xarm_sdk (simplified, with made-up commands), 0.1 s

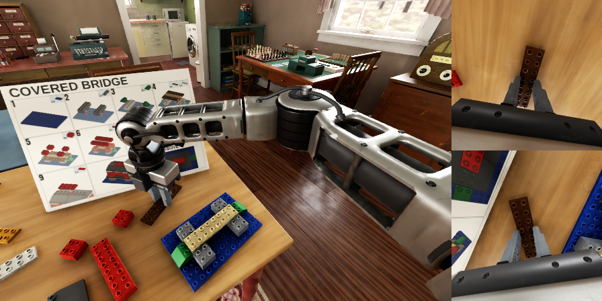R 455 50 19, 0 1 -100, -64 -77 0, 25. L 334 691 20, 0 0 -100, -96 -28 0, 25. Base. Camera 123 -24 406, 76 -22 -62, -28 -96 0
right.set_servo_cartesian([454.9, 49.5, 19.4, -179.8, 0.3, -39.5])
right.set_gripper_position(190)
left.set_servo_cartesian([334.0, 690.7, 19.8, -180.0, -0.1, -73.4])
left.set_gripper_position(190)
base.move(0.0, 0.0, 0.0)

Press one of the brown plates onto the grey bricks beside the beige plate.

right.set_servo_cartesian([454.6, 48.6, 27.4, -179.8, 0.3, -39.5])
right.set_gripper_position(3)
left.set_servo_cartesian([334.4, 673.9, 34.7, -180.0, -0.1, -73.4])
left.set_gripper_position(0)
